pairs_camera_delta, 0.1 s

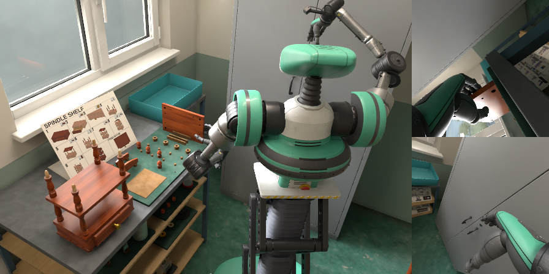R 494 -434 1609, -4 82 57, -3 -57 82, 96, tips 15 -12 123, 21 106 124, 4 106 125, -13 107 122, -28 104 102. L -35 -16 1852, -85 -31 42, -52 47 -71, 30, tips 15 -24 124, 21 -70 125, 4 -70 125, -13 -70 122, -27 -72 109. Base. Camera 1112, 3 -82 -57

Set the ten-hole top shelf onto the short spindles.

R: position x=+0 y=+0 z=+0 | L: position x=-27 y=-9 z=+12 rotation rx=+0.0 ry=+0.0 rz=-0.1 grip=-1 thumb thumb_x=+0 thumb_y=+0 thumb_z=+0 index index_x=+0 index_y=+0 index_z=+0 middle middle_x=-1 middle_y=+1 middle_z=+0 ring ring_x=+0 ring_y=+0 ring_z=+0 little little_x=+0 little_y=+0 little_z=+0 | base forward=+0 left=+0 turn_left=+0.0
